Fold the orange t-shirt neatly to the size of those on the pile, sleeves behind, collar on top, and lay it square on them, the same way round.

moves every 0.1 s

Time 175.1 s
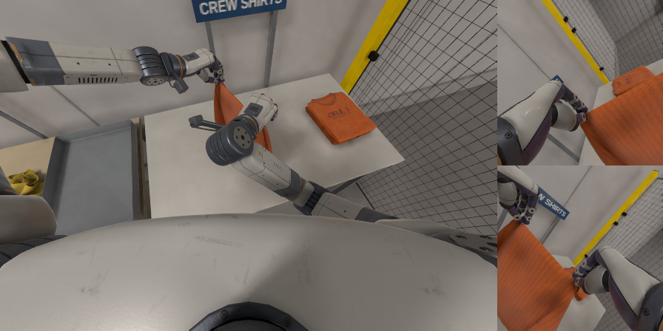C564 R506597339522585547536448577000t514540624i522550626m505551626r487547622l472549609e547624280 L474597381540585533435552445000t515462624i522450626m508450626r487453621l472451610e386536300 E500563

B475573481
B474571482
B473570482
B474567483
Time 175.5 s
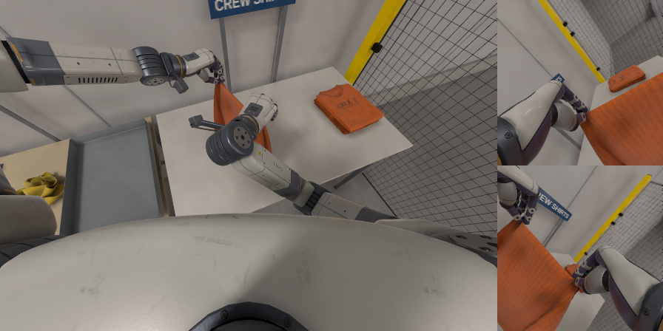C563 R506597339522585547536448577000t514540624i522550626m505551626r487547622l472549609e547624280 L474597381540585533435552445000t515462624i522450626m508450626r487453621l472451610e386536300 E500563

B473566483
B473564484
B474560485
B473558485
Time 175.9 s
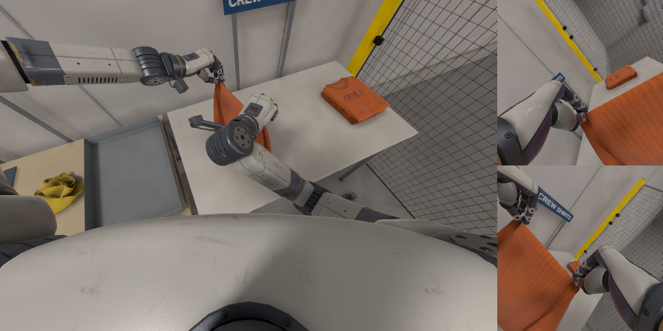C563 R506597339522585547536448577000t514540624i522550626m505551626r487547622l472549609e547624280 L474597382540585533435552445000t515462624i522450626m508450626r487453621l472451610e386536300 E500563

B474556485
B475553486
B475550487
B477546488
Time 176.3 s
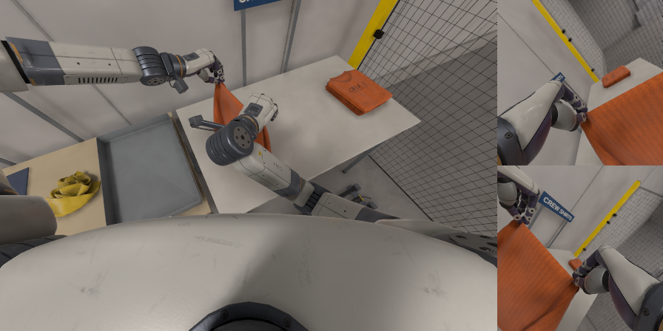C563 R506597339522585547536448577000t514540624i522550626m505551626r487547622l472549609e547624280 L474597382540585533435552445000t515462624i522450626m508450626r487453621l472451610e386536300 E500563

B478543488
B479539489
B481535490
B483531492
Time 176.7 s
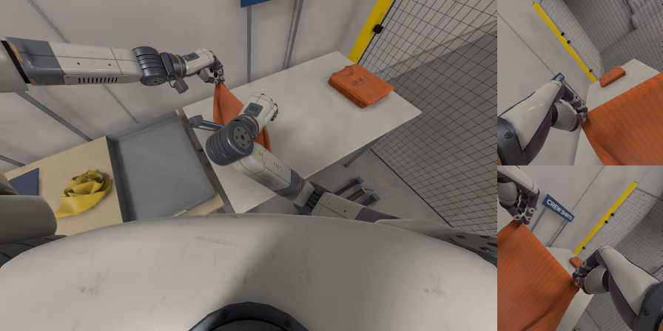C563 R506597339522585547536448577000t514540624i522550626m505551626r487547622l472549609e547624280 L474597382540585533435552445000t515462624i522450626m508450626r487453621l472451610e386536300 E500563

B484528493
B486524493
B489520494
B491516495
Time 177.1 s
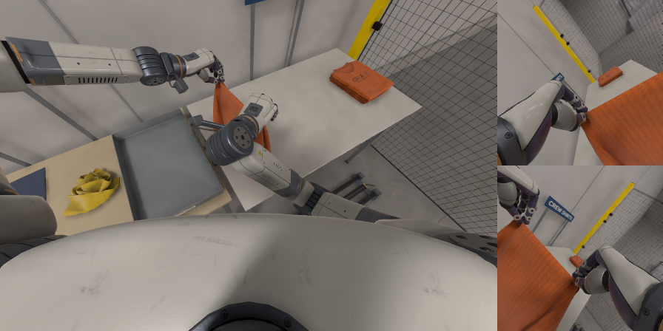C563 R506597339522585547536447577000t514540624i522550626m505551626r487547622l472549609e547624280 L474597382540585533435552445000t515462624i522450626m508450626r487453621l472451610e386536300 E500563

B492513497
B495509498
B497505499
hold
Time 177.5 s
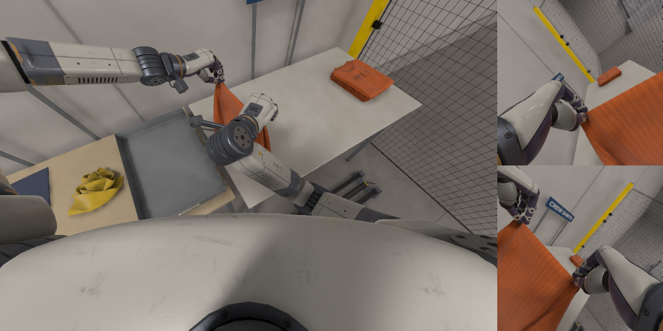C563 R506597339522585547536448577000t514540624i522550626m505551626r487547622l472549609e547624280 L474597382540585533435552445000t515462624i522450626m508450626r487453621l472451610e386536300 E500563

hold
hold
hold
hold
